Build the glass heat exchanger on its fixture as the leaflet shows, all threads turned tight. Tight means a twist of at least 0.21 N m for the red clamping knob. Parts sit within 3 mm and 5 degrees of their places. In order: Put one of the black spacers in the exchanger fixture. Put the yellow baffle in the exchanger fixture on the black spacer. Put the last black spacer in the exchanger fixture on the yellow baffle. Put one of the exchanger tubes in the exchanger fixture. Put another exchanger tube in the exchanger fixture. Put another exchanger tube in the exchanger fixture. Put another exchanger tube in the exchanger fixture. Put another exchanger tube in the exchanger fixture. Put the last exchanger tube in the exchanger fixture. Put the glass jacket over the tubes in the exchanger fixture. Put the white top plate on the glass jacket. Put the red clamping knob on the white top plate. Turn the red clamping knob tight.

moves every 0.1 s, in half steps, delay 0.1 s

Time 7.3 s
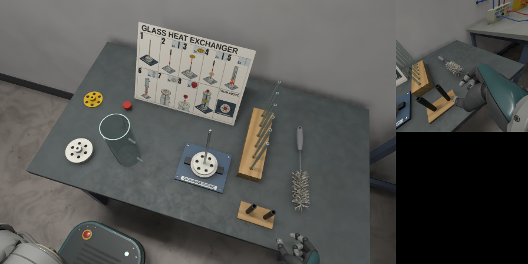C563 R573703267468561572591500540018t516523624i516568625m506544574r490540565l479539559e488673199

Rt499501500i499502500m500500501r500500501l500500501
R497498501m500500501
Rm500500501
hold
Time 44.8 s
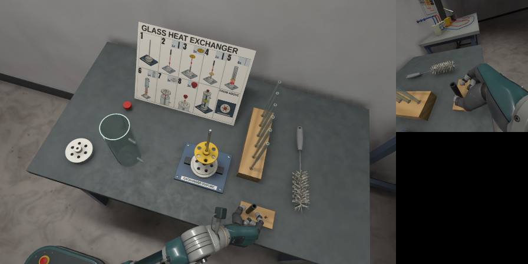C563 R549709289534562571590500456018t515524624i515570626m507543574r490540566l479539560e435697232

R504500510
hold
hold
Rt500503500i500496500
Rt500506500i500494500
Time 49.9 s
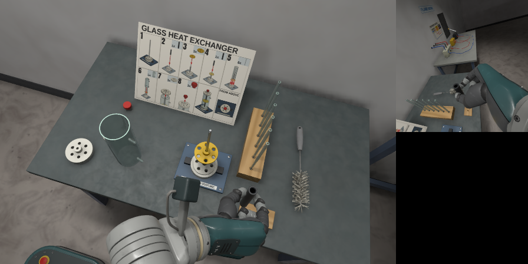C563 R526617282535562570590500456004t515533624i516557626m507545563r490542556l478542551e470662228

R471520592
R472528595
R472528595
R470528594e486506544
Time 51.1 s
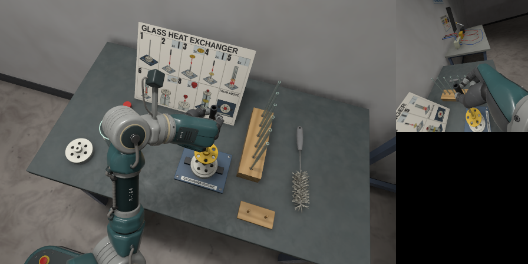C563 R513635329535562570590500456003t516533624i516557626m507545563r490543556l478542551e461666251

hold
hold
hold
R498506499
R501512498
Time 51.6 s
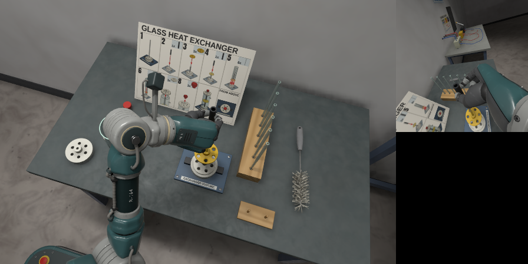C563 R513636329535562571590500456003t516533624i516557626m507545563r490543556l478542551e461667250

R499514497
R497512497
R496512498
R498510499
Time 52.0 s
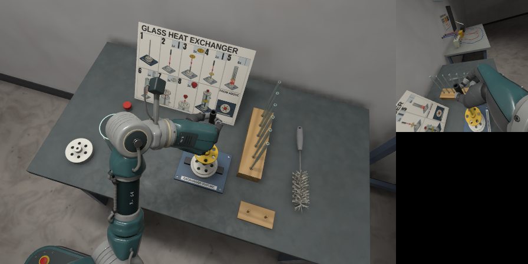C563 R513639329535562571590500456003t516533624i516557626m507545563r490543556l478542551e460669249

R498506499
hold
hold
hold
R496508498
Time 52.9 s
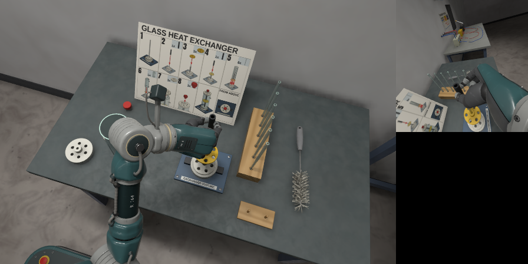C563 R513647329535562571590500456003t516533624i516557626m507545563r490543556l478542551e458674244

R497574497
R496574498
R496568498499500497500
R499554497e490520477
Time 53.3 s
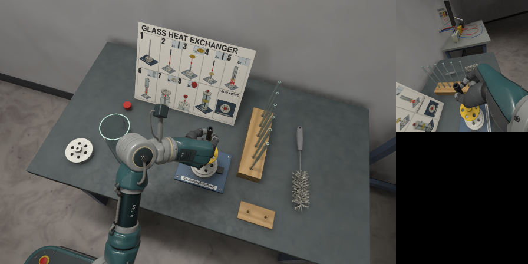C563 R513664329535562570590500456003t516533624i516557626m507545563r490543556l478542551e454681238

R498540499e495512481
R498528499t501513496
R496520498
R496510498
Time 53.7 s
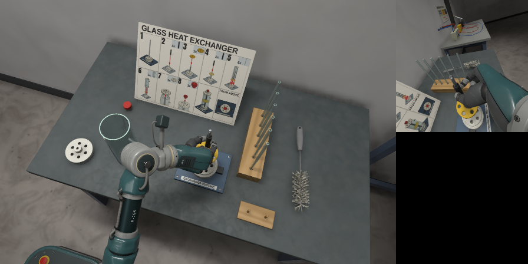C563 R513673329535562570590499456003t516533624i516557626m507545563r490543556l478542551e453683236

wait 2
Rt500507498i501493498
Rt499500500i500499500
Rt500499500i500501500
Rt500498500i500501500
Rt500498500i500502500
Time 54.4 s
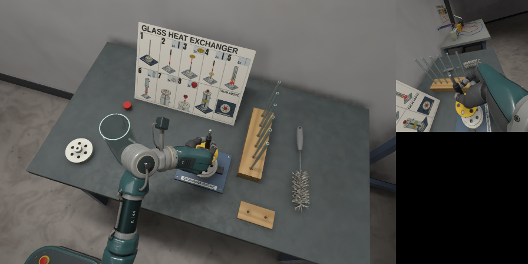C563 R513673329535562570590499456006t516531624i516559626m507545563r490543556l478542551e453684236

Rt500497500i500503500
Rt500492500i499510499m500498503r500498503l500499503
Ri499510499m500498505r500497504
Rt499496500m500499507r500498506l501498506
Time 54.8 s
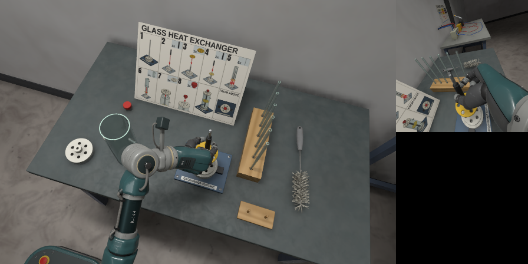C563 R513674329535562570590499456014t516526624i515565626m507544565r490542558l478541552e453684236

Rl500499503
Rl500500503
Rm499500502r500500502l500500502
R495496491i500499500m499500502r500500502
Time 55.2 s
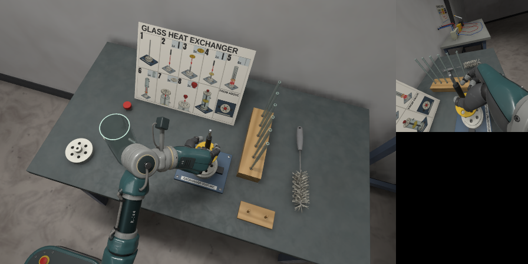C563 R513673329535562570590499456019t515523624i515571625m507543570r490540563l478540557e453684236

R489494480m500500502r500500502
R483492467m500500502r500500502l501500501
R479490457m500500502r500500502
R483494456t500505500i500495500m500501502l501499501
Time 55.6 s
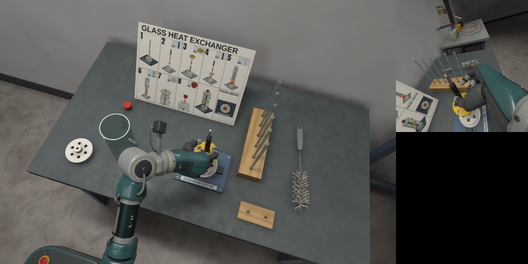C563 R511672324535562570590499456018t515523624i515570625m506543573r490540565l479540558e452685230

R498500462502500501500l500499501e505502461
R521506470t500502500i500498500
R547510476t501505499i501496499m500500499r500500499
R568516482502498501500t500501500i500499500m499500500r500501500
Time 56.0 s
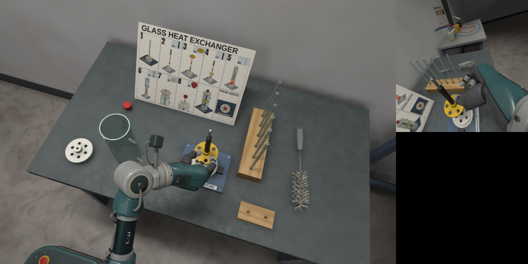C563 R513673316535561571590499456013t515527624i515566625m506544574r490540566l479539559e453685223

R584518489503500499500t500504499i500496499r500500499
R592520496503500497500t501507498i501492498m500500498r500500497l501501498e521478502
R594520504505500498500t501512497i502488497m501500497r500500497e523474512
R588518506505500498500m501500497r500500497l501500497
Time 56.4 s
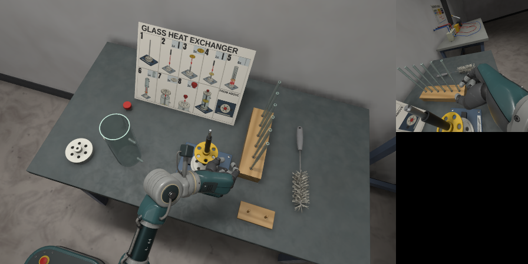C563 R532678315535560572590500456003t516534623i516560624m506544573r490540564l479539558e457681224

R576516509503500497500t499493502i498507502m500500502r500500502l500500502
R558512511503500497500r500500502l500500502
R539508510r500500502l500500502
R521504506r500500501
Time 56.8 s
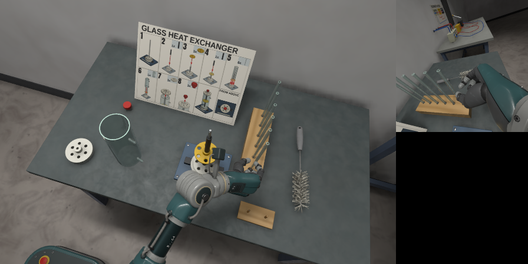C563 R548682318535557574590500457007t515531624i515563625m506544574r490540565l479539559e460677229

R507500503501502498500r500500501
Ri500501500
hold
hold
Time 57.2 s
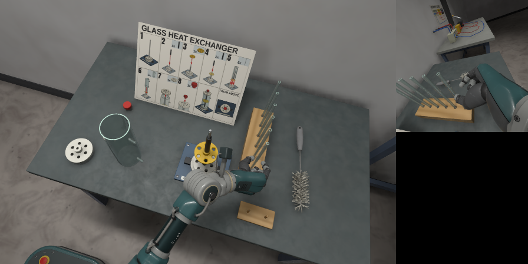C563 R550682319536557574590500456010t515529624i515564625m506544574r490540566l479539559e460677231

R501500507
R505500515
R509502521
R509504521
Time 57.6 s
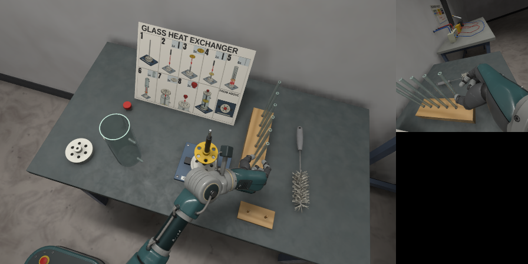C563 R551682321536557574590500456010t515529624i515564625m506544574r490540566l479539559e460676234

R507504520
R504502517
R501500507
R500498500
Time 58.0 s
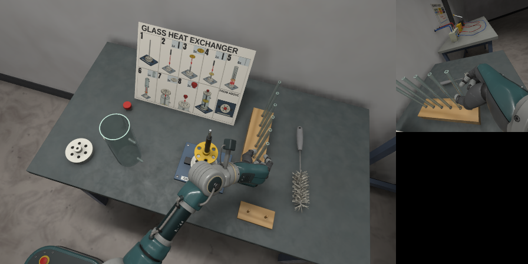C563 R553684326536557574590500456010t515529624i515564625m506544574r490540566l479539559e460675239

hold
Rt500503500i500498500
Rt500505500i500496500
Rt500505500
Rt500505500i500496500
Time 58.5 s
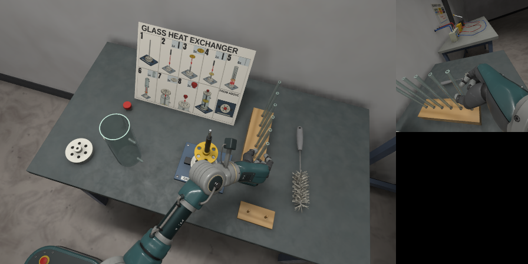C563 R554684326536557574590500456006t515532624i515562625m506544574r490540566l479539559e460675239

Rt500504500i501496500
Rt500504500i501496500
Rt500505500i501495500
Rt500502499i500498499
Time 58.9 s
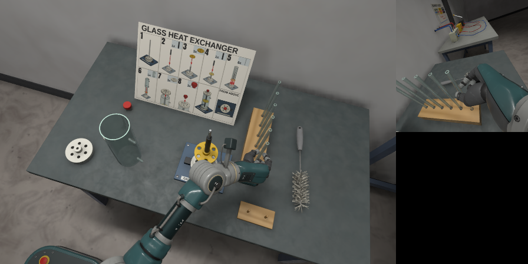C563 R554684325536557574590500456000t515536625i516558626m506544574r490540566l479539559e460675239

Rt500506498i500494498m500500499r500500499l500500499
Rt501510496i501490496m500500497r500500497l500500497
Rt501511496i502490496
Rt501512496i502489496m500500497r500500497
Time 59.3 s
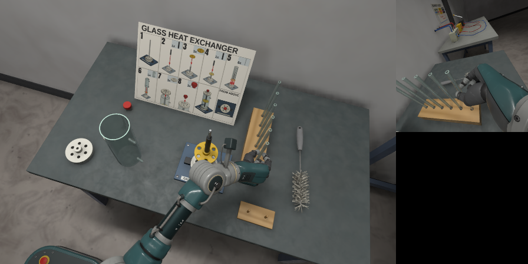C563 R554684325536557574590500456000t515537624i516557625m506544572r490540564l479539557e460675239

Rm500500497r500500497l501501498
Rt501511497m500500497l501501498
Rm500500497r500500497l501501498
R496494498m500500497l500500498
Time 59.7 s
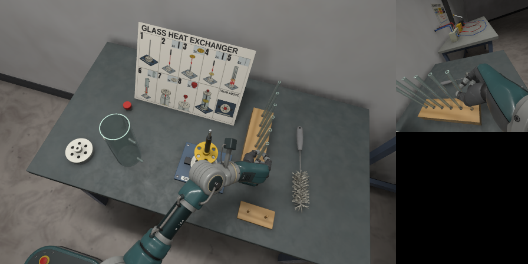C563 R554684325536557574590500456000t515537624i516557625m506544569r490540561l479540555e460675239

R496484498m500500497r500501497l500500498
R498470499
R498452499m500500497r500501498l500501498e515480500
R496434498
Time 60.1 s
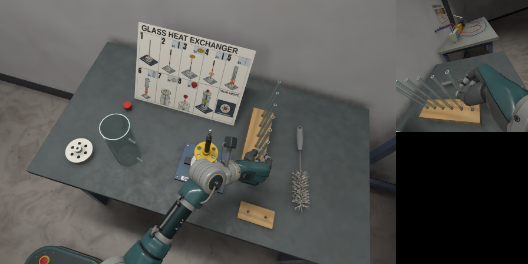C563 R554680326536557574590500456000t515538624i516557625m507544565r490541558l479540553e461673239

R497422497
R494418498m500501499r499501499l500501499
R483422500500504500500
R470428499500508500500
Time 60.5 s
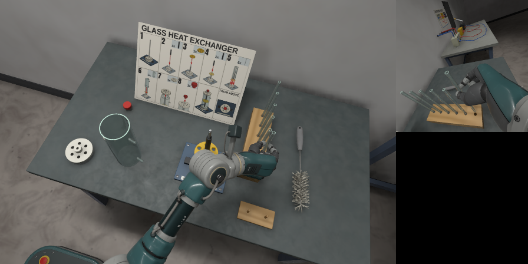C563 R553663326537557574590500456000t515538624i516557625m507545563r490542556l478542551e464668241

R456424502500512500500
R449422503500516500500e499482528
R449426503501516498500e501480530
R456438502500514500500e499482530
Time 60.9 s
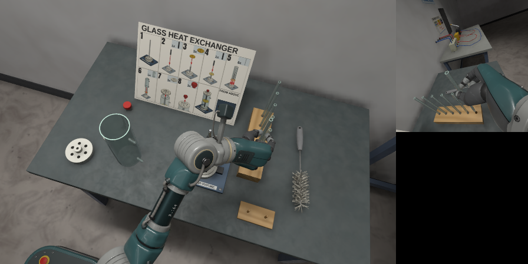C563 R544647326544557570585500447000t515538624i516557625m507545563r490542556l478542551e464665246

R467454502500510500500e498486525
R478468500500508500500e500488517
R487484499
hold
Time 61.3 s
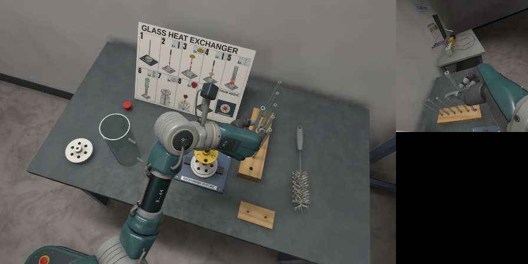C563 R539638326549557566581500441000t515538624i516557625m507545563r490542556l478542551e464662250

hold
hold
B494506500
B485518500
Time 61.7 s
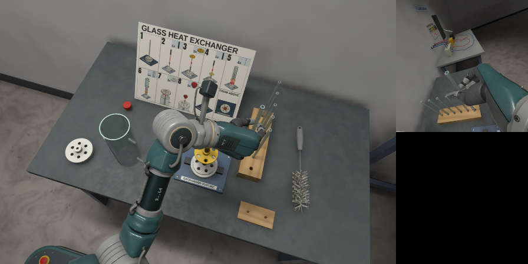C563 R539638326549557566581500441000t515538624i516557625m507545563r490542556l478542551e463662249

Rt502511496r500501500 B474530500
B467537500
B464539500
B467537500
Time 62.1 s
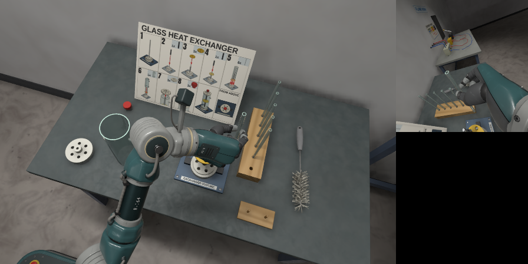C563 R522638318549557566581500441000t515538624i516557625m507545563r490543556l478542551e445662241

B474530500
B484519500
hold
hold
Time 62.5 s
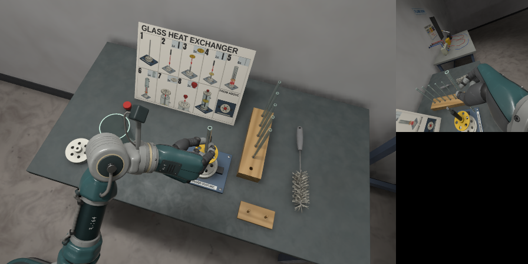C563 R508638312549557566581500441000t515538624i516557625m507545563r490543556l478542551e434662236

hold
hold
hold
hold
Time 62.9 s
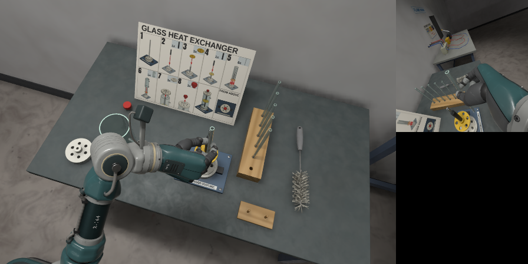C563 R510639313549557566581500441000t515538624i516557625m507545563r490543556l478542551e435662236

hold
R498500499
hold
hold
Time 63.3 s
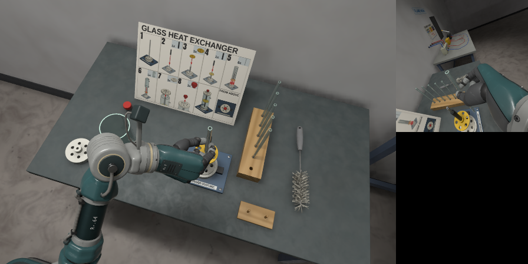C563 R510638312549557566581500441000t515538624i516557625m507545563r490543556l478542551e435662236

R492500510500502500500
R485502522500506500500
R476508542500510500500
R471510555500512500500
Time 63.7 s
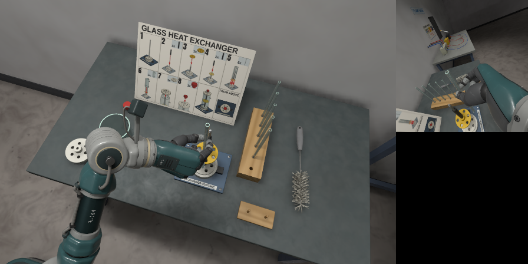C563 R507639317551557564578500438000t515538624i516557625m507545563r490543556l478542551e433662241

R465512566500514500500
R465510566501516498500
R473510551501512498500
R484510534500508500500
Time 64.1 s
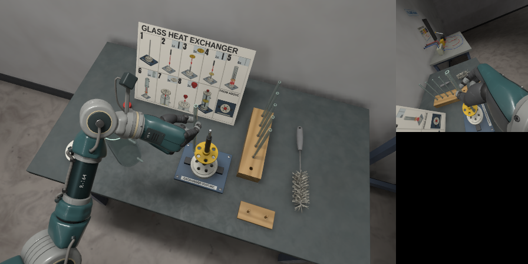C563 R500643332558557558571499430000t515538624i516557625m507545563r490543556l478542551e426658254

R503512514502506501500
R516516502
R521516496
R520512493
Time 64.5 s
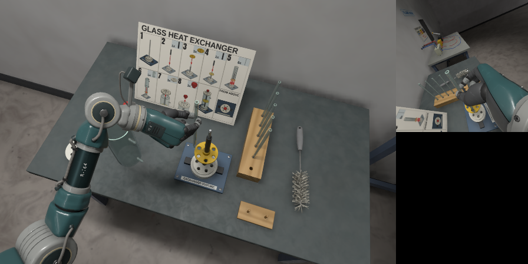C563 R504646333559557557569500428000t515538624i516557625m507545563r490543556l478542551e425657256

R511504494
hold
hold
hold
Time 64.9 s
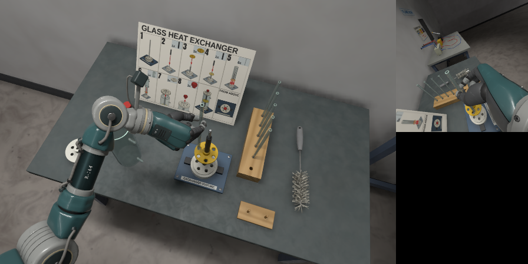C563 R505647332559557557570500428000t515538624i516557625m507545563r490543556l478542551e425657256

R497498497
hold
R501500503
R504502506501500503500t503511497
R502502505
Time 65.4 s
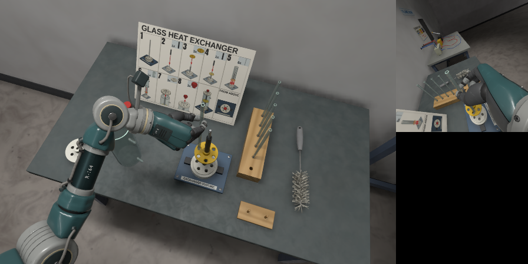C563 R506647333559557558570501428000t515538624i516557625m507545563r490543556l478542551e425656257

hold
hold
hold
hold
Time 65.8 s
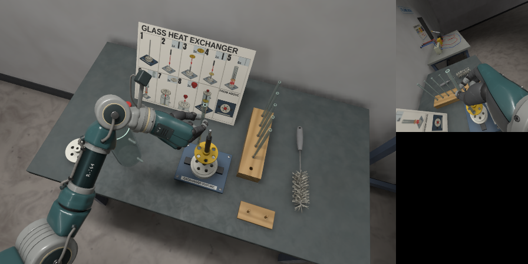C563 R506648333558557558570501428000t516538624i516557625m507545563r490543556l478542551e425656257

hold
R496502498497500497500
R496508500495500496500
R497514501497500497500
R498516499
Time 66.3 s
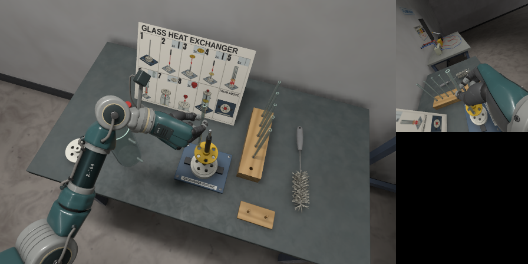C563 R506649334559557556570498428000t516538624i516557625m507545563r490543556l478542551e425657257

R497510497
R496500498500500500500
R496496498
Rt501511496
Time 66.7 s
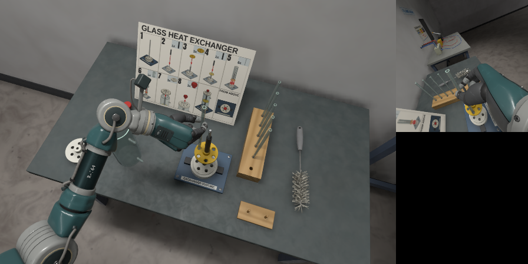C563 R507651334560557556570498428000t516538624i516557625m507545563r490543556l478542551e424657256

hold
hold
R498512499498500499500
R498528499497500501500
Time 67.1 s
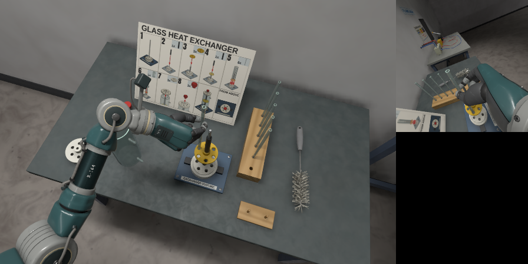C563 R507652334560557556570498428000t516538624i516557625m507545563r490543556l478542551e424658256

R497548501495500502500
R498560504495500502500e497508497
R498568504495500502500
R501564503495500502500
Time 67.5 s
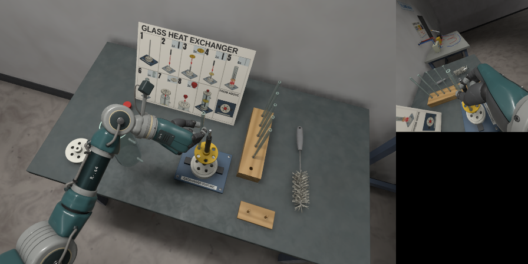C563 R507663335559560554570496428000t516538624i516557625m507545563r490543556l478542551e423660256

R499552502495500502500
R498534499495500502500
R496516498
hold
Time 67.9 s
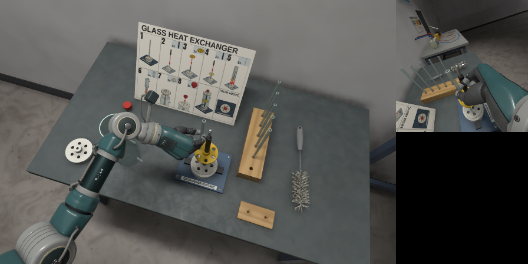C563 R507674335558563552570495428000t516538624i516557625m507545563r490543556l478542551e422661256

hold
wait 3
R497496497
hold
Rt500511496
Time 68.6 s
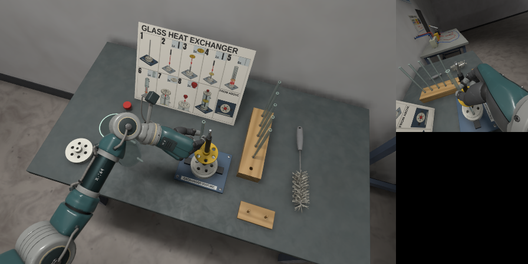C563 R507674335558563552570495428000t516538624i516557625m507545563r490543556l478542551e422661256

hold
hold
R496502498
R496508498
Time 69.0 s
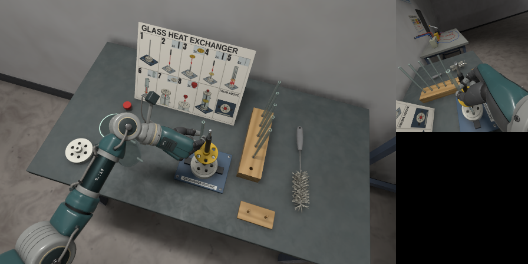C563 R507674335558563552570495428000t515538624i516557625m507545563r490543556l478542551e422662256

R496512498
R497510497
R495504496
hold
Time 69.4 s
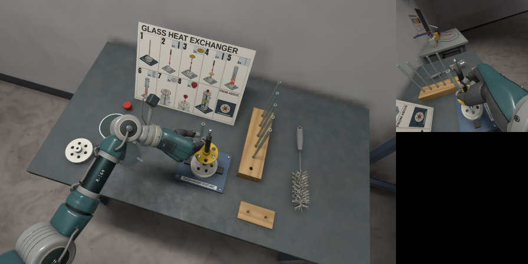C563 R507677335558563552570495428000t515538624i516557625m507545563r490543556l478542551e422663256

R496498498
hold
R497498497
R495504491503500499500
R493510486508500497500
